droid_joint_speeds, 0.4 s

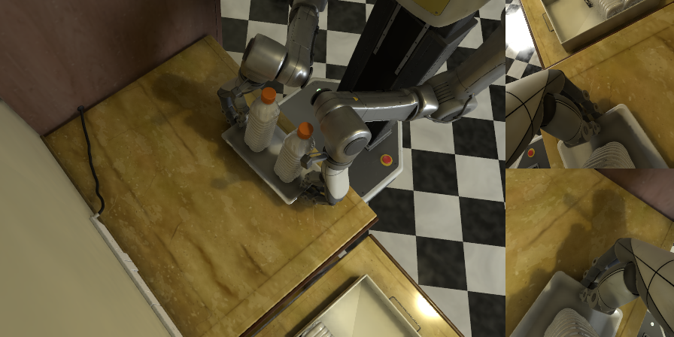R joints -1 0 -38 113 -16 -107 119, 439 -81 790, 15 46 -87, 16 -88 -44, 0, tips 17 43 133, 25 59 135, 6 58 134, -12 57 132. L joints -8 -2 -27 118 -20 -105 113, 422 160 790, 22 -44 -87, -2 -90 44, 0, tips 17 -40 133, 28 -56 135, 6 -56 134, -11 -55 132. Torso joints 798. Camera 739 284 1736, -25 -24 -94, -77 63 4

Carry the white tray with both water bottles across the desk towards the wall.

[0.04, -0.02, 0.03, 0.00, 0.03, -0.04, -0.02, 1.00, 0.000, 0.000, 0.000, 0.000, 0.000, 0.000, 0.000, 0.000, 0.000, 0.000, -0.003, -0.003, 0.07, 0.04, -0.01, 0.00, 0.06, -0.09, 0.03, 1.00, 0.000, 0.000, 0.000, 0.000, 0.001, -0.003, 0.000, 0.000, 0.000, 0.000, 0.000, 0.000, 0.002]
